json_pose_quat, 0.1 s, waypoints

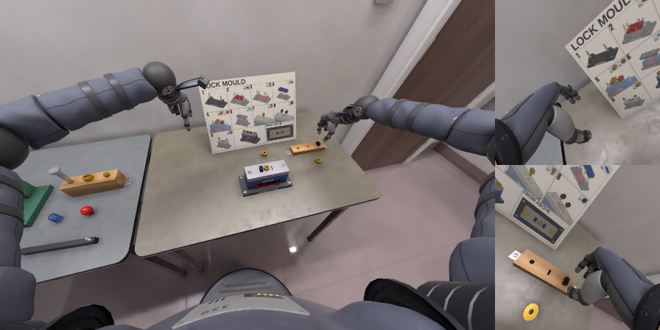R 664 -377 85, 0 0 -100, 99 17 0, 19, tips 15 23 124, 15 71 125, 7 43 74, -10 40 66, -22 39 59. L 661 179 193, 1 0 -100, -99 -17 -1, 67, tips 15 -6 124, 24 -88 125, 7 -88 125, -10 -40 66, -22 -39 60. Camera 126 -6 564, 63 -5 -77, -7 -100 0
{"right": {"position": [0.664, -0.377, 0.085], "rotation": [0.001, 0.645, 0.764, -0.001], "gripper": 0.019, "thumb": [0.015, 0.023, 0.124], "index": [0.015, 0.071, 0.125], "middle": [0.007, 0.043, 0.074], "ring": [-0.010, 0.040, 0.066], "little": [-0.022, 0.039, 0.059]}, "left": {"position": [0.661, 0.179, 0.193], "rotation": [0.002, -0.763, 0.646, -0.002], "gripper": 0.067, "thumb": [0.015, -0.006, 0.124], "index": [0.024, -0.088, 0.125], "middle": [0.007, -0.088, 0.125], "ring": [-0.010, -0.040, 0.066], "little": [-0.022, -0.039, 0.060]}}

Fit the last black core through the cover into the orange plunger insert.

{"right": {"position": [0.667, -0.377, 0.061], "index": [0.015, 0.070, 0.125], "middle": [0.006, 0.044, 0.074], "ring": [-0.010, 0.040, 0.065], "little": [-0.021, 0.039, 0.059]}, "left": {"little": [-0.021, -0.039, 0.060]}}
